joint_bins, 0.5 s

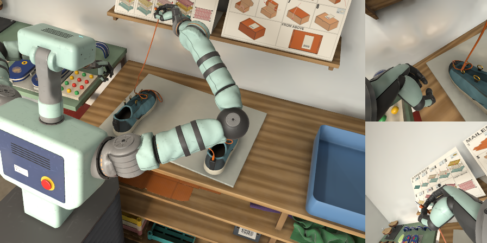R joints 101 80 -49 106 119 -34 94, 530 -86 546, -4 99 -15, 100 5 7, 0, tips 15 31 90, 16 45 92, 6 38 53. L joints 81 73 -70 112 75 -56 93, 576 167 136, 1 -38 -93, -100 -1 0, 6, tips 14 -26 90, 15 -53 92, 5 -37 62. Torso joints 166. Base. Camera -445 -619 1123, 66 28 -70, 43 -90 5

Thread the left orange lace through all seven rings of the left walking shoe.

65 178 159 155 173 132 71 0 128 128 128 128 128 128 128 128 128 128 128 128 128 128 128 127 18 128 128 128 128 128 128 128 128 128 128 128 128 128
